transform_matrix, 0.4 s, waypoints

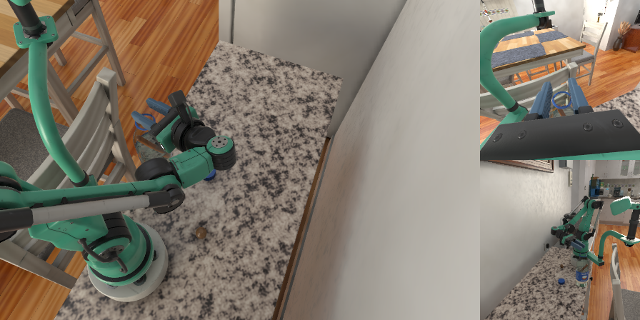R 124 174 1045, -43 86 -27, 89 46 7, 25. Camera 96 -217 1534, 25 43 -87, 91 -41 6
matrix: -0.186 0.885 -0.426 0.124 0.213 0.460 0.862 0.174 0.959 0.070 -0.275 1.045; gripper: 0.025

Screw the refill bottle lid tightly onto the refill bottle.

matrix: -0.533 0.793 -0.296 0.132 0.391 0.541 0.745 0.161 0.750 0.282 -0.598 1.048
